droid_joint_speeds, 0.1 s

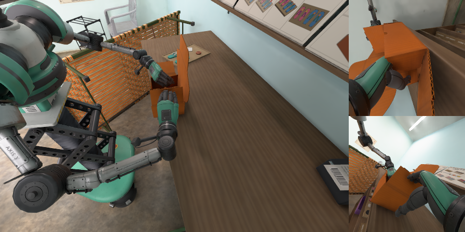R joints 31 45 -22 83 134 -69 -88, 510 -163 910, 16 75 -64, 8 64 77, 96, tips 15 -12 123, 21 106 124, 4 106 126, -12 106 122, -28 104 103. L joints 40 49 -49 103 74 -28 -88, 572 99 840, 81 -13 -57, 15 99 -1, 0, tips 15 -41 121, 24 -56 120, 3 -54 116, -15 -80 123, -28 -83 109. Torso joints 232. Base. Camera 476 -617 1369, 10 66 -75, 98 -20 -4

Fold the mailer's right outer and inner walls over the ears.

[0.12, -0.02, -0.19, 0.18, -0.30, 0.23, 0.24, 0.00, 0.000, 0.000, 0.000, 0.000, 0.000, 0.000, 0.000, 0.000, 0.000, 0.000, 0.000, 0.000, 0.000, 0.000, 0.000, 0.00, 0.00, 0.00, 0.00, 0.00, 0.00, 0.00, 1.00, 0.000, 0.000, 0.000, 0.000, 0.000, 0.000, 0.000, 0.000, 0.000, 0.000, 0.000, 0.000, 0.000, 0.000, 0.000, 0.000, 0.000, 0.000, 0.00]
